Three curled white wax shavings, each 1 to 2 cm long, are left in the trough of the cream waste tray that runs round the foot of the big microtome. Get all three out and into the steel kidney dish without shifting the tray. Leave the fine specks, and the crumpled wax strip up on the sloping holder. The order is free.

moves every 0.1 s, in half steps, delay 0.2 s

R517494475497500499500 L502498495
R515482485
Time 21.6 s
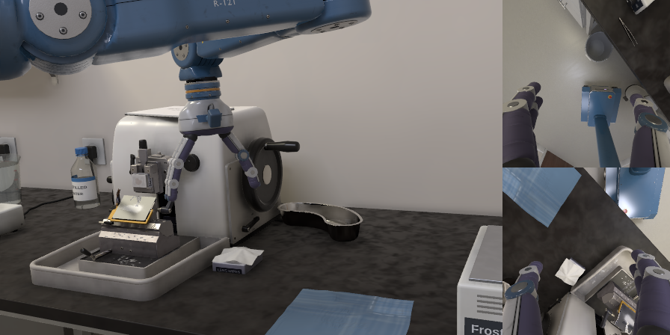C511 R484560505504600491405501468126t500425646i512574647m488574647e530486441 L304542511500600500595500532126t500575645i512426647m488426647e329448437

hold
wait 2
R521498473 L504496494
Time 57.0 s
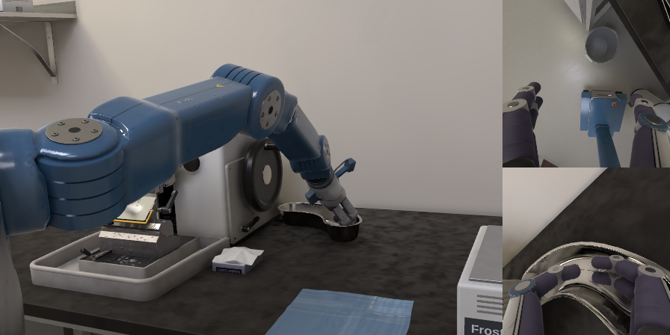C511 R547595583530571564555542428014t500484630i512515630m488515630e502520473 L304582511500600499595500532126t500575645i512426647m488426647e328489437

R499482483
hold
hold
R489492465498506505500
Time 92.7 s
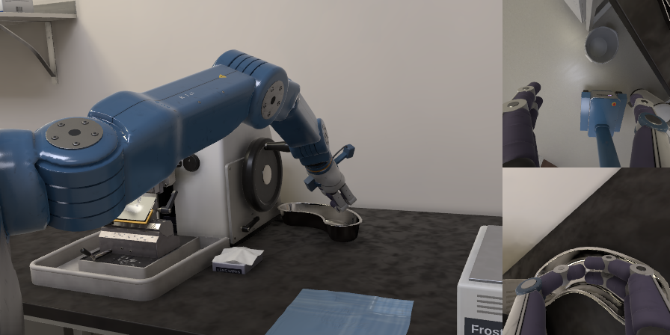C511 R547590582530572563555541427000t500491629i512506629m488505631e503516472 L304582511500600499595500532126t500575645i512426647m488426647e328489437

R497526484502502499500
R495516485
R495504483
hold
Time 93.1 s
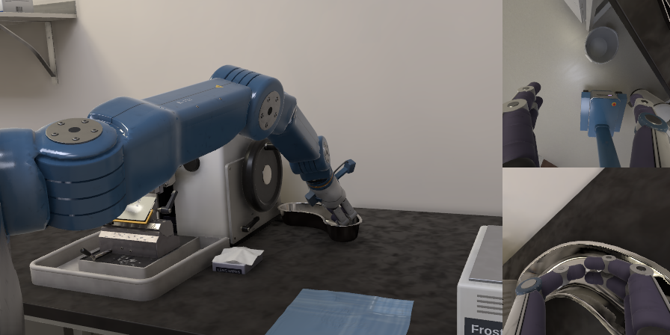C511 R547598583531571563555541427000t500491629i512506629m488505631e502521474 L304582511500600499595500532126t500575645i512426647m488426647e328489437

R497492484
hold
hold
Rt500503498m500499500
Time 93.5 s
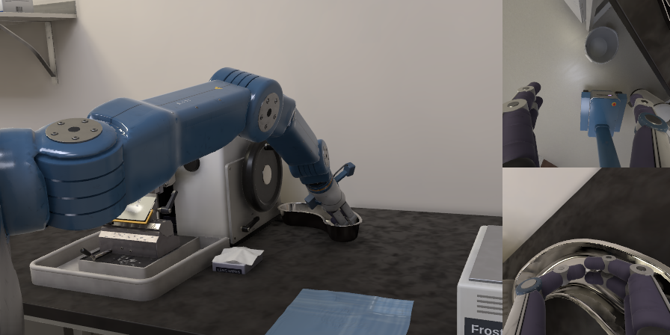C511 R547599583531571563555541427000t500491629i512506629m488505631e501521474 L304582511500600499595500532126t500575645i512426647m488426647e328489437

Rt500501499
Rt500499500i500501500m500501500
Rt500497500i500504500m500503500
Rt500494500i500506500m500506500
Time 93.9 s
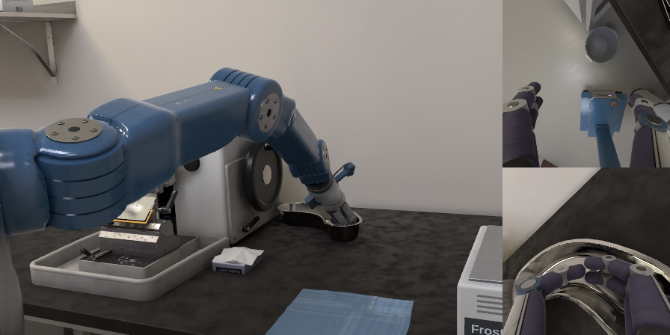C511 R547599583531571563555541427000t500490629i512506629m488505631e501522474 L304582511500600499595500532126t500575645i512426647m488426647e328489437

Rt500484501i500515501m500519500
Rt500484500i500516501m500516500
Ri500515501m500515500
hold
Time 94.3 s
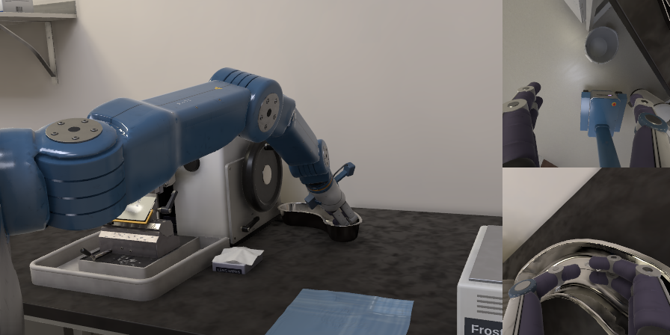C511 R547599583531571563555541427018t500480630i512515630m488515631e501521474 L304582511500600499595500532126t500575645i512426647m488426647e328489437

Rt500499500
hold
hold
Ri500501500
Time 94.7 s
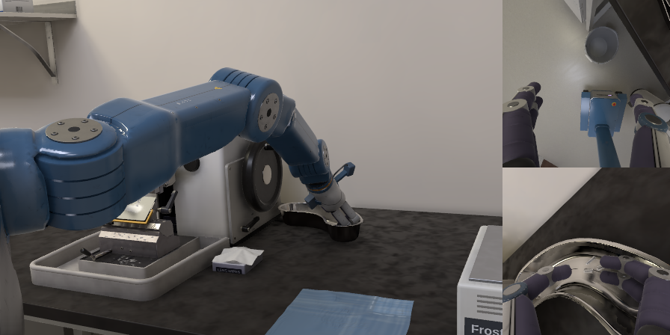C511 R547599583531571563555541427037t500472629i512526630m488526631e501521474 L304582511500600499595500532126t500575645i512426647m488426647e328489437

hold
R497490484
R497474484500500500500
R498456481
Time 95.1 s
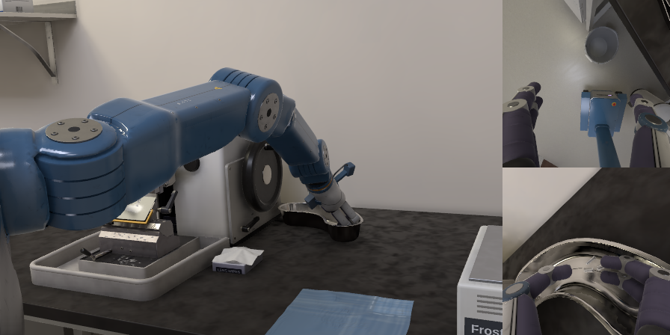C511 R547599583531571563555541427037t500473630i512526630m488526631e501521474 L304582511500600499595500532126t500575645i512426647m488426647e328489437

R493440468498502501500
R483438453494502501500
R476450430490502502500
R467468412487502506500
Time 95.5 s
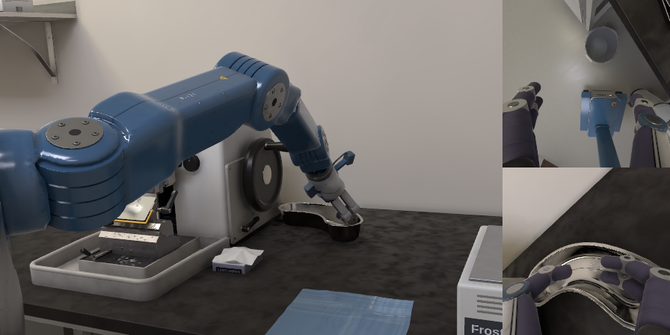C511 R546591581530572563555541427037t500473630i512527630m488526631e504516472 L304582512500600499595500532126t500575645i512426647m488426647e328489437

R468478407485500506500
R471478410485500506500
R479480418486500504500
R485484426490502502500
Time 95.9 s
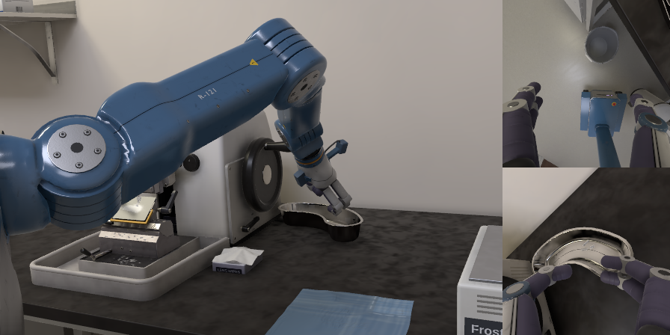C511 R540585567528578557553537424037t500473630i512527630m488526631e515508458 L304582511500600499595500532126t500575645i512426647m488426647e328489437

R494492446493502503500
hold
hold
hold
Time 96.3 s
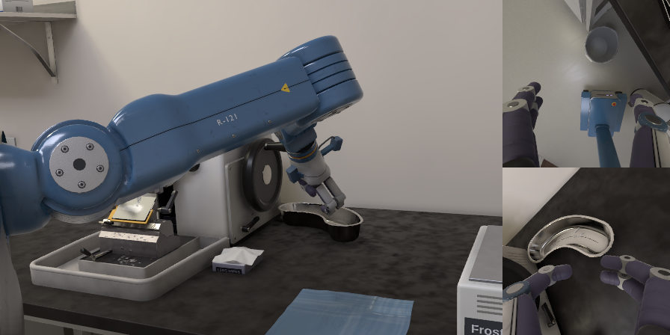C511 R536583558526581553552534422037t500473630i512527630m488526631e526514446 L304582511500600499595500532126t500575645i512426647m488426647e328489437

hold
hold
hold
hold
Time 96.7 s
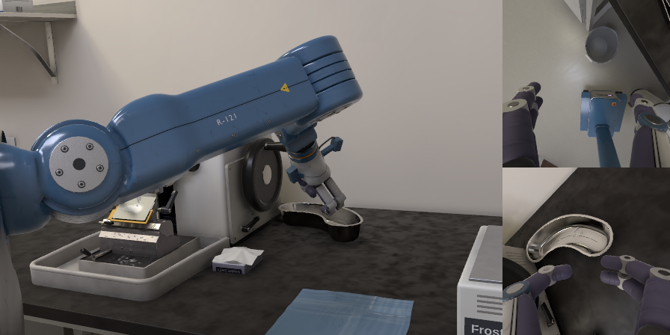C511 R536583558526581552552534421037t500473630i512527630m488526631e526514446 L304582511500600499595500532126t500575645i512426647m488426647e328489437

hold
hold
hold
hold
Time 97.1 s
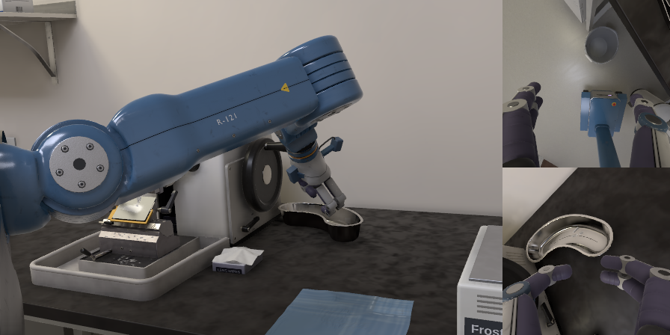C511 R536583558526581552552534421037t500473630i512527630m488526631e526514446 L304582511500600499595500532126t500575645i512426647m488426647e328489437

hold
hold
hold
hold
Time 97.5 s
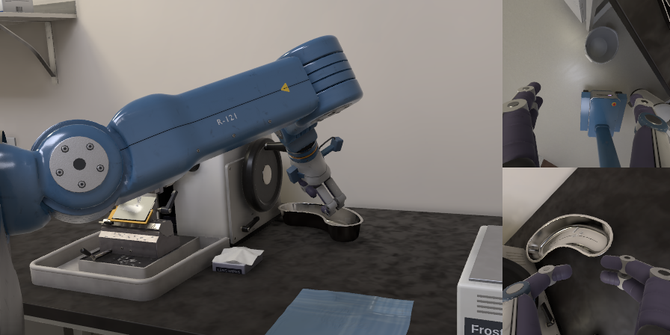C511 R536583558526581552552534421037t500473630i512527630m488526631e526514446 L304582511500600499595500532126t500575645i512426647m488426647e328489437

hold
hold
hold
hold
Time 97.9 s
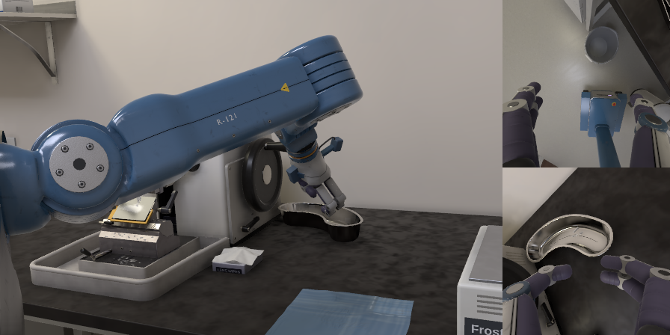C511 R536583558526581552552534421037t500473630i512527630m488526631e526514446 L304582511500600499595500532126t500575645i512426647m488426647e328489437

done
